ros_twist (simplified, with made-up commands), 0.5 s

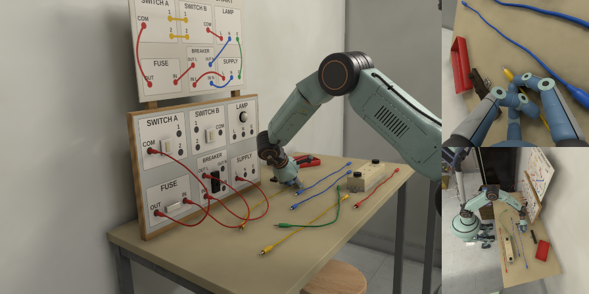R 519 -270 9, 0 -71 -71, 0 71 -71, 13, tips 0 28 99, 8 -1 142, -7 -1 141. Base. Camera -84 804 425, 65 -73 -21, -75 -66 -6

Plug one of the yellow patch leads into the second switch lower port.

twist: {linear: {x: -0.021, y: -0.133, z: 0.077}, angular: {x: -0.07, y: -0.09, z: -0.11}}
gripper: {position: 0.010}
thumb: {thumb_x: 0.000, thumb_y: 0.000, thumb_z: 0.000}
index: {index_x: 0.000, index_y: 0.000, index_z: 0.000}
middle: {middle_x: 0.000, middle_y: 0.000, middle_z: 0.000}
cmd_vel: {linear: {x: 0.000, y: 0.000}, angular: {z: 0.000}}
